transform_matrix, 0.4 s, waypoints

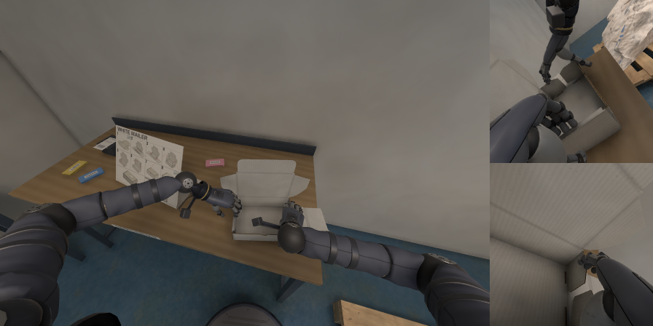R 445 -117 863, 12 -3 -99, 96 -27 12, 96, tips 15 -32 111, 21 124 112, 4 126 113, -12 125 109, -29 120 89. L 453 104 888, 2 -15 -99, -6 99 -15, 35, tips 15 -21 124, 21 -71 125, 4 -70 123, -13 -73 121, -27 -75 109. Base. Head 6 43. Camera 129 7 1482, 72 7 -69, 10 -100 0
right matrix: 0.267 0.956 0.118 0.445 0.964 -0.265 -0.034 -0.117 -0.002 0.123 -0.992 0.863; gripper: 0.096; thumb: 0.015 -0.032 0.111; index: 0.021 0.124 0.112; middle: 0.004 0.126 0.113; ring: -0.012 0.125 0.109; little: -0.029 0.120 0.089
left matrix: -0.998 -0.065 0.017 0.453 -0.066 0.986 -0.152 0.104 -0.007 -0.153 -0.988 0.888; gripper: 0.035; thumb: 0.015 -0.021 0.124; index: 0.021 -0.071 0.125; middle: 0.004 -0.070 0.123; ring: -0.013 -0.073 0.121; little: -0.027 -0.075 0.109
base: 0.000 0.000 0.000
head: 0.099 0.759

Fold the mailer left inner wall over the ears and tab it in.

right matrix: 0.266 0.958 0.105 0.445 0.964 -0.264 -0.032 -0.116 -0.003 0.110 -0.994 0.860; thumb: 0.015 -0.031 0.111; index: 0.021 0.125 0.112; middle: 0.005 0.124 0.115; little: -0.030 0.121 0.088
left matrix: -0.998 -0.066 0.007 0.453 -0.067 0.988 -0.140 0.106 0.002 -0.141 -0.990 0.871; gripper: 0.037; thumb: 0.016 -0.021 0.124; index: 0.021 -0.072 0.126; middle: 0.004 -0.074 0.126; ring: -0.013 -0.073 0.122; little: -0.027 -0.074 0.109
